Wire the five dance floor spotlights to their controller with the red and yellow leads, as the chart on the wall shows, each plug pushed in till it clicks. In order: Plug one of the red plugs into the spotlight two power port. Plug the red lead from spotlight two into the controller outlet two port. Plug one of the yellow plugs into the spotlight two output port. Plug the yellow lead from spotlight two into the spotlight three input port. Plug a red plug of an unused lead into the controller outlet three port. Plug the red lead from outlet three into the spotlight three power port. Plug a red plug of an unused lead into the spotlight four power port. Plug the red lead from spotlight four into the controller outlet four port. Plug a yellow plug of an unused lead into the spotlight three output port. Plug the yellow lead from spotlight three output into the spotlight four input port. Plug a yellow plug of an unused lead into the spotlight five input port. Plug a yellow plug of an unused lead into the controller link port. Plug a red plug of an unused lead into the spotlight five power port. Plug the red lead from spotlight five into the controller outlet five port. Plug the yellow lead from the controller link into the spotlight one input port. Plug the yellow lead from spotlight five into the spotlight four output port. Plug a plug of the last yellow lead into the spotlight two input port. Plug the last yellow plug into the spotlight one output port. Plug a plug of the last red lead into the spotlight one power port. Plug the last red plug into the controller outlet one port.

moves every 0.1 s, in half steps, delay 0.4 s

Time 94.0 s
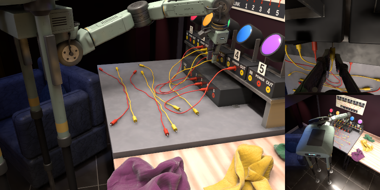C526 R580591526502596527519526405012e498547549

R515500504501500497500
R515500504
R518500505
R520500506502500495500
R522502505
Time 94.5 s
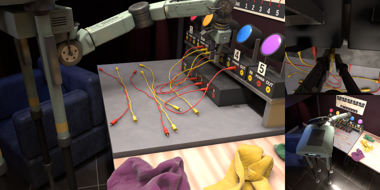C526 R582591526502596527519526405012e500548547

R518502505
hold
hold
R508502503e492490510
R499502503501502493514
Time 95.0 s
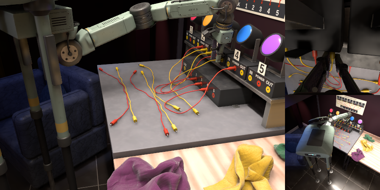C526 R584591527501596527520526405012e501549544

R498500501500502496500
R498500501
hold
hold
hold
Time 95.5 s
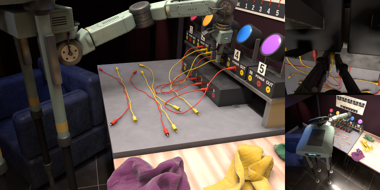C526 R584591527503596527520526405016e500548546

R498498501
R489490496
R475482489
R458472480500502500500
R442468473498508501500
R424478458496526500500e457476550
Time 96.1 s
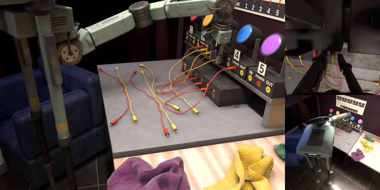C526 R583591527504596527519526405026e500547546

R409492444492544501500e450482560
R400502433490556502500
R395508429486564504500
R403518425485572507500e471526548
R415528424487580510500e488536532
